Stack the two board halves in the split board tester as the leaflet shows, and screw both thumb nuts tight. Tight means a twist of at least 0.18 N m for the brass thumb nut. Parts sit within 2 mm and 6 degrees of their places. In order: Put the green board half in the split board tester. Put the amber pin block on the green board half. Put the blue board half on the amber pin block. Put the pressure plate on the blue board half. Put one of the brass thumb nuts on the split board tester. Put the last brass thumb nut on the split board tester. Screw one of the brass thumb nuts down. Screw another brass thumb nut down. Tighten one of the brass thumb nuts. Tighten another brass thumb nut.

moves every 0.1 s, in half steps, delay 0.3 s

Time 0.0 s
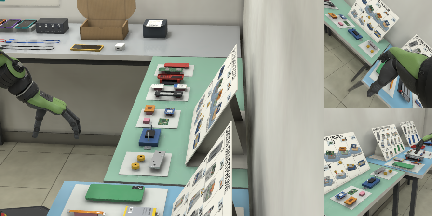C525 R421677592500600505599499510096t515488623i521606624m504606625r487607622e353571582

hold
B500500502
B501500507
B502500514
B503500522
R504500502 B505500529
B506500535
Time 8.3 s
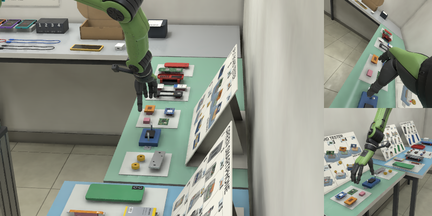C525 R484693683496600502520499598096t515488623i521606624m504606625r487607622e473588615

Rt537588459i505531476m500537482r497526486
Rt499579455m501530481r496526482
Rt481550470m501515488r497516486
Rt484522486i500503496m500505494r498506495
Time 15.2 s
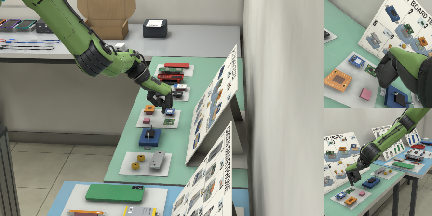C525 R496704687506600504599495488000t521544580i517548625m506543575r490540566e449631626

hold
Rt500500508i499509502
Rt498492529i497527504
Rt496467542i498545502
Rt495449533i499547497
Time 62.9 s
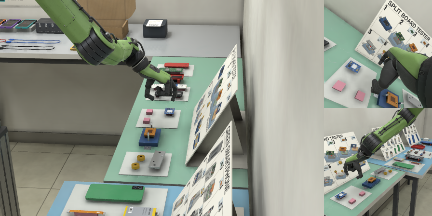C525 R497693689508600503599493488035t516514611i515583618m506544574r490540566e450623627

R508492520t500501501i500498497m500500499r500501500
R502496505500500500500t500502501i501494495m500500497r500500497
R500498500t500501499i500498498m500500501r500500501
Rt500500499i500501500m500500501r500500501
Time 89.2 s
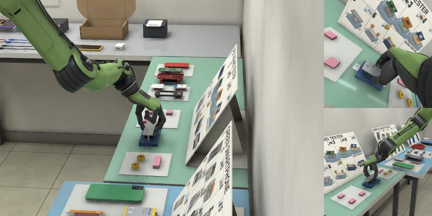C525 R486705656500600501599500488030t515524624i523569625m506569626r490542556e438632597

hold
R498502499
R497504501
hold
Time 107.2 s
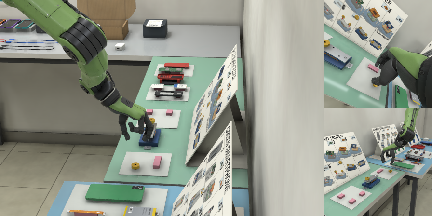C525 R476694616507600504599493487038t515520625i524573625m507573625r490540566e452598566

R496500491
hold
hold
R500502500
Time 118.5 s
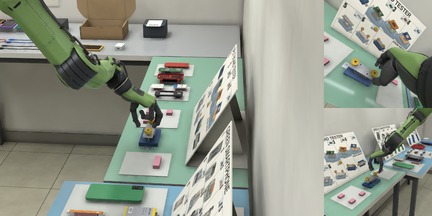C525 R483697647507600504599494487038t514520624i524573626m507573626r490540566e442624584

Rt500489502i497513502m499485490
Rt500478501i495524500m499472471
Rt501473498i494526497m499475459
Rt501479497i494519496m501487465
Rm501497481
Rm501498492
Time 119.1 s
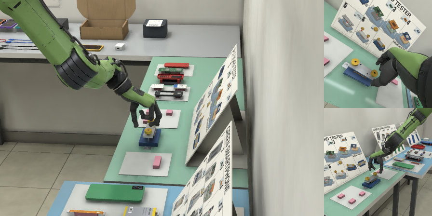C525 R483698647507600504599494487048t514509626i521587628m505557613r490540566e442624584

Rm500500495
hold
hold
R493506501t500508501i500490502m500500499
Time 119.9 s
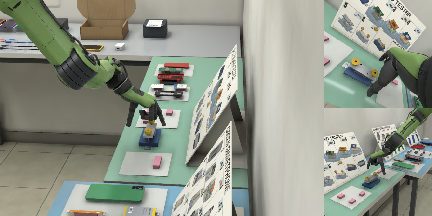C525 R482698647506600504599494487069t515490624i515603624m506544575r490540566e442625584

R497520501501500503500t500503500i500498500m501500500r499500500
R496512500501500503500m500500501r499500500
R491502500m500500501r500500501
R480500490499500502500
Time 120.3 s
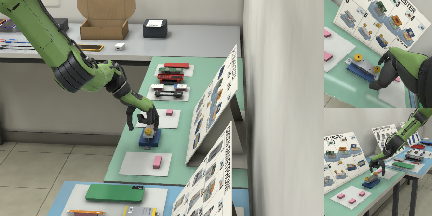C525 R481702647503600504599497488042t516507624i515585626m506543574r490540566e440627585

R471500481501500503500
R466500483501500503500i499498500
R463498497500500504500i500495500
R467498517500500504500i500492500
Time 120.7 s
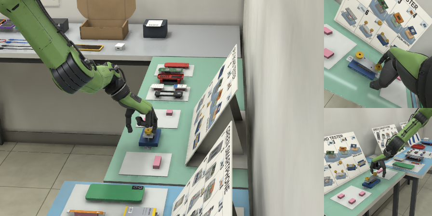C525 R479703647502600504599499488043t516508625i516588625m506543575r490540566e439627584

R476496535502500505500i501490501
R498496544i503491501
R519500543
R530506520499498497500i501502500
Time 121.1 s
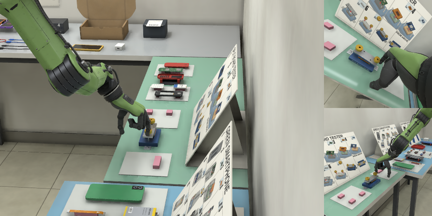C525 R472703645499600504599502487045t516507624i512591624m506543575r490540566e437628582

R532504498i500505500
R526500479500500496500i500506500
R513500469500500496500i499506500
R498500463
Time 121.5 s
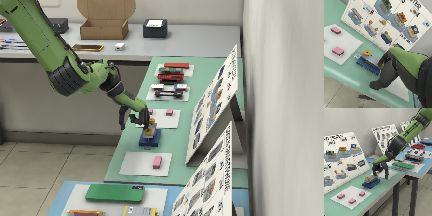C525 R474703652498600505599502487040t516507624i515581625m506543575r490540567e436630587

R485500463
R474498476499502502500i497496500
R465496494500502504500i498494500
R467498517500500504500i499492500
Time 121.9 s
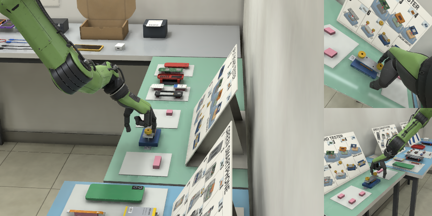C525 R478703648501600505599499488045t516507624i517591625m506543575r490540567e438627584

R476498535500500504500i501491500
R496498543i503492501
R517500547i503495501
R532504525501496498500i502502501
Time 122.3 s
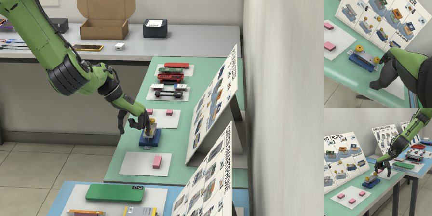C525 R472703645499600504599502487045t516507624i512591625m506543575r490540567e437628582

R536504500500498496500i502505500
R525500481500500496500i501505500
R512500468i500506500
R496500467499500497500i498505500
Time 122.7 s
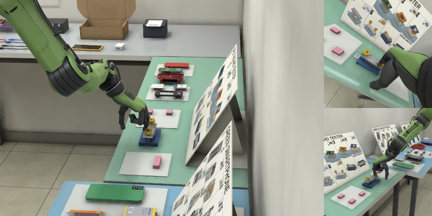C525 R474703652499600505599502487040t516507624i515580626m506543575r490540567e436630588

R483500467i498502500
R471500477501502503500i498497500
R463498493500502504500i498494500
R466498514500500504500i498491500
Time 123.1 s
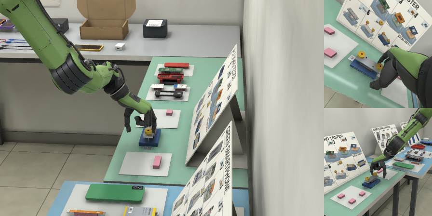C525 R478703648501600505599499488044t516507624i517590626m506543575r490540567e438628585

R476496535502500505500i500490500
R495498545i503490501
R514500547i503492501
R531502531501496498500i503501501
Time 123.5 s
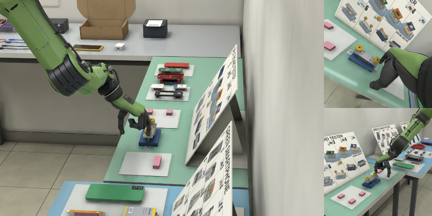C525 R472703644499600504599502487046t516507624i512592624m506543575r490540567e437628582

R536504505500496496500i502505501
R525502481500498496500i501505500
R510500467i500505500
R496500464
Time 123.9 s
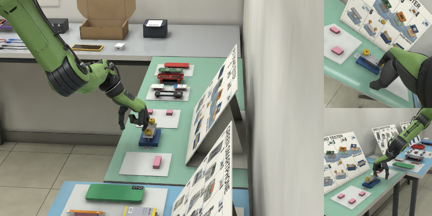C525 R474703652499600505599502487039t516507624i515580625m506543575r490540567e436630588

R485500463i497501499
R473500478i498496500
R466498492500502504500i498493500
R472498502i499491501
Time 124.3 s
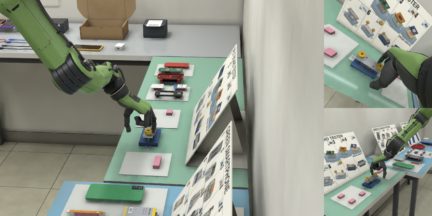C525 R478704648501600505599500488045t516507624i518591626m506543575r490540567e438628584

Ri500490501
R495498506i501492500
hold
R497500505
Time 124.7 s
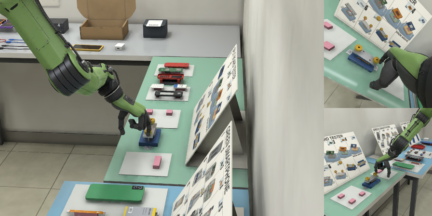C525 R473704644499600504599501487045t516507624i514590625m506543575r490540567e437627581

R491500518501498503500
R488498532i501501501
R500498540i502502501
R518502536i502505501
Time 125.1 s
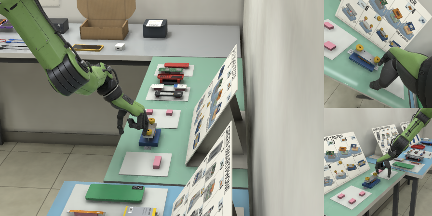C525 R472703644499600504599501487041t516507624i514582625m506543575r490540567e437627581

R529506517499500497500i502505500
R533504496500500496500i501506500
R526502479500500496500i500504500
R513500469500500496500i498503500
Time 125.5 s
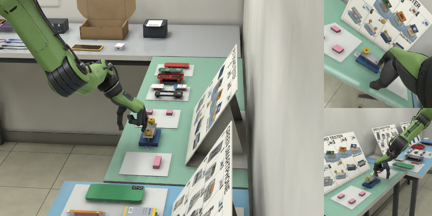C525 R472703651498600505599503488040t516507624i515581626m506543575r490540567e436630587

R496500467
R485500468
R471500479501502503500i498496499
R462498495500502504500t499500500i498493500
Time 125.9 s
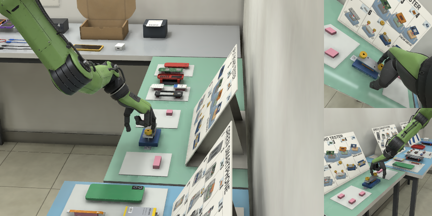C525 R478704649501600505599500488044t516507624i517588626m506543575r490540567e438628586

R465498516500500504500i500493500
R476496535502498505500i501492500
R497498541i503493500
R518500540502498501500
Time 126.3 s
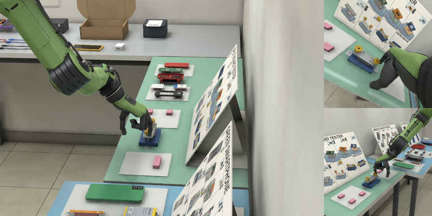C525 R474704644500600504599501487045t515507624i513591625m506543575r490540567e437627581

R529502521499500497500i502503501
R533504501500500496500i502506501
R527502482500500496500i501509501
R515504470499500497500i500510500
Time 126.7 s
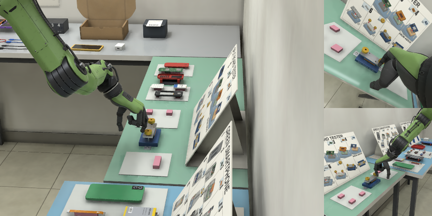C525 R472703650498600505599503487039t515507624i514579624m506543575r490540567e436630586

R500502464i498510500
R486502462i498506500
R472500475i498499500
R463498493500502504500i497495500
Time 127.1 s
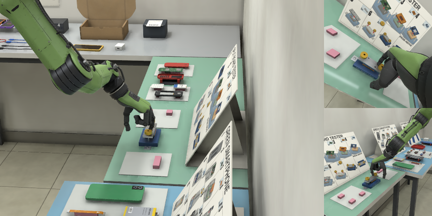C525 R478704650501600505599500488042t515507625i518585626m506543575r490540567e438629586

R466498505500500504500i498493500
R472498511i499491501
R482490509i501491501
R491484504i501496500
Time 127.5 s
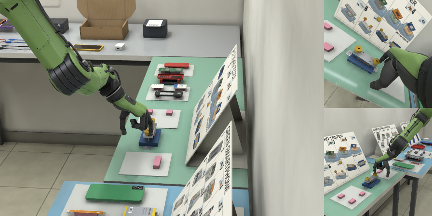C525 R474704644500600505599501487047t515507624i515595625m506543575r490540567e437627581

R498480499499500497500i501499500
R500480500i501501500
R500488500501500498500
hold
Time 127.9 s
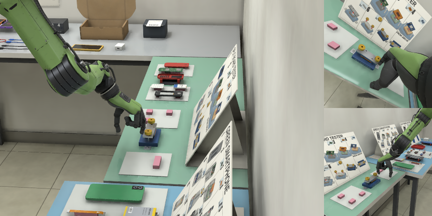C525 R470702645498600505599502488042t515507624i514585625m506543575r490540567e437627581

Ri500501500
hold
R499500502
R506498510
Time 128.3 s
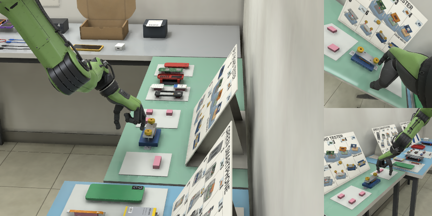C525 R470699645500600505599501488042t515507624i515586625m506543575r490540567e438626580

R513496522498500499500
R523496538
R530498551
R536498558
R536498558
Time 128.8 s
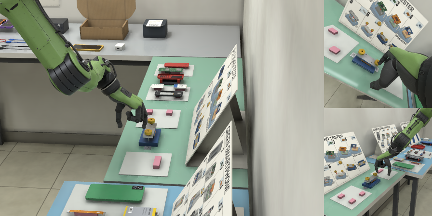C525 R472699649500600504599500488043t515507624i515586625m506543575r490540567e438627582

R532498552
R528498543502500501500
R521504530
R512512517501500503500
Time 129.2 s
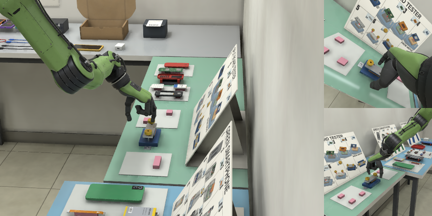C525 R479699661500600504599501488043t515507624i515586625m506543575r490540567e438631594

R505518507
R502518501501500503500
R496512498
R492504498
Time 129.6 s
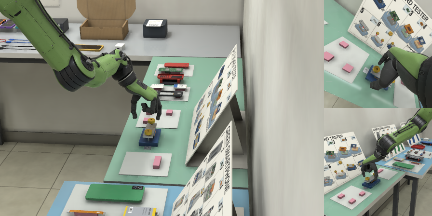C525 R483700667498600505599502488043t515507624i515586625m506543575r490540567e438633602

R483498489
R472498479500500500500
R466500483501500503500
R463500497500500504500i500496500
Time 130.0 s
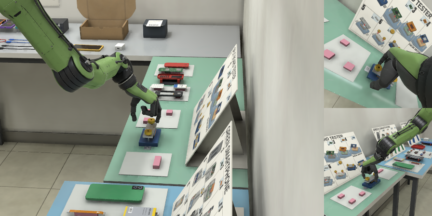C525 R482703667497600505599503488043t515507624i515586625m506543575r490540567e437634603

R469498518500500504500i501493500
R478498536502500505500
R498498544i503493501
R520498546i504497501
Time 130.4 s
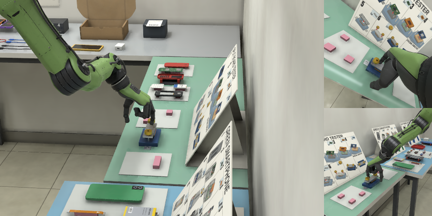C525 R475702663495600505599505487045t515507624i513591625m506543575r490540567e435634599

R532504525
R535506502499498497500i502506501
R525502481500498496500i500505500
R512500468500500496500i499505500
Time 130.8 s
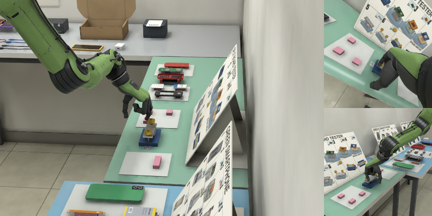C525 R476702671493600506599507487040t515507624i516580625m506543575r490540567e434636605

R497500465
R485500468i498500500
R474500480i498496500
R467498495500500504500i497493500
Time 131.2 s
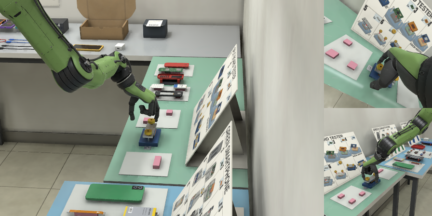C525 R480703667496600505599504488044t515507625i518589626m506543575r490540567e436635604

R467498517502500505500i498491500
R474498534502500505500i500490500
R496498543i503490500
R516498548i503493500
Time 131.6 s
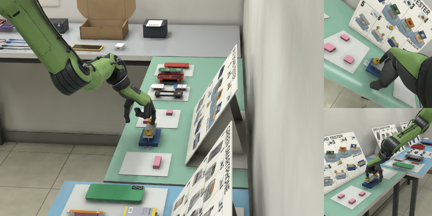C525 R476703663495600505599505487046t515507624i513593625m506543575r490540567e435634599

R531502531i502502501
R534506504499498497500i502506501
R525502481500498496500i501506501
R512500468500500496500i500506500
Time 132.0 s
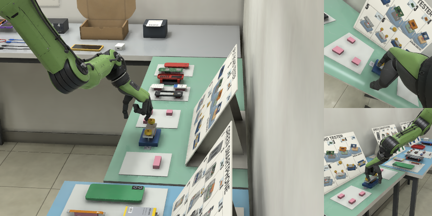C525 R476702671493600506599507487038t515507624i515578624m506543575r490540567e434636605

R497500465i499505500
R484502465498502499500
R471500477499502502500
R464498495500500504500i498494500
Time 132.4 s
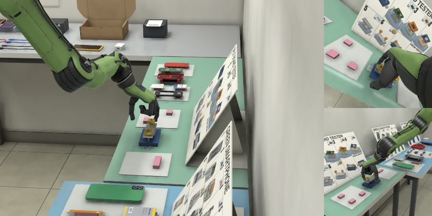C525 R481703668496600506599504488043t515507625i518588626m506543575r490540567e436635604

R467496517502500505500i498492500
R476496535502500505500i500490501
R495496545i502490501
R515498550i503492501
